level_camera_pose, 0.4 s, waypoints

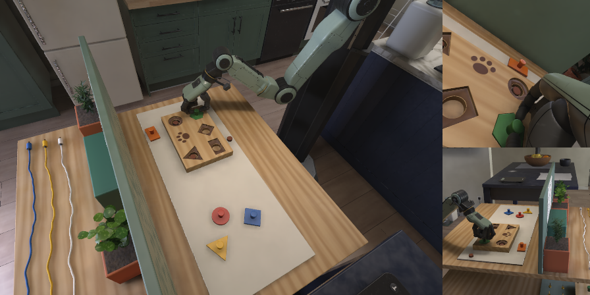R -73 696 748, 3 100 3, -95 4 -30, 14, tips 22 32 129, 24 76 131, 8 53 78, -14 50 69. Base. Camera 748, 4 78 62, 100 -6 0
R482674437503600503405504470014t500500500i500500500m500500500r500500500 B500500500

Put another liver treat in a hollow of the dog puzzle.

R480669445503600495403502475023t500495500i499510499m500499511r500498510
